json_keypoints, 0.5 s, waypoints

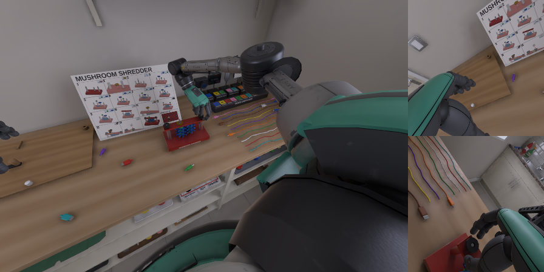R 489 -350 123, 0 2 -100, -96 -29 -1, 37, tips 15 21 124, 24 73 125, 6 73 125, -10 41 64, -21 39 58. L 486 189 280, 0 0 -100, -100 0 0, 96, tips 15 12 123, 21 -106 124, 4 -106 125, -13 -107 122, -28 -104 102. Base. Head -37 46. Camera 78 -48 529, 53 -42 -74, -60 -80 2
{"right": {"points": [488.4, -352.0, 242.5, 516.1, -341.4, 122.8, 461.3, -357.8, 122.3], "thumb": [14.7, 20.6, 123.8], "index": [24.2, 72.8, 125.1], "middle": [6.3, 72.8, 125.1], "ring": [-10.3, 40.6, 64.4], "little": [-21.4, 38.7, 58.2]}, "left": {"points": [486.4, 189.3, 399.7, 428.3, 189.3, 279.7, 544.3, 189.3, 279.7], "thumb": [15.1, 12.0, 123.1], "index": [21.1, -105.7, 124.2], "middle": [4.0, -106.2, 125.3], "ring": [-12.5, -106.9, 121.5], "little": [-28.1, -104.4, 102.2]}, "base": [0.0, 0.0, 0.000], "head": [-0.647, 0.802]}

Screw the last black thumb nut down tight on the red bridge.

{"right": {"points": [488.6, -350.9, 240.6, 505.4, -345.2, 120.7, 472.8, -354.9, 120.5], "thumb": [14.8, 32.2, 123.8], "index": [23.8, 60.3, 125.1], "middle": [6.3, 58.8, 125.2], "ring": [-10.3, 40.6, 66.4], "little": [-20.9, 38.9, 59.2]}, "left": {"points": [486.5, 189.0, 399.7, 428.5, 189.0, 279.7, 544.5, 189.0, 279.7]}, "base": [0.0, -0.2, 0.000], "head": [-0.649, 0.800]}
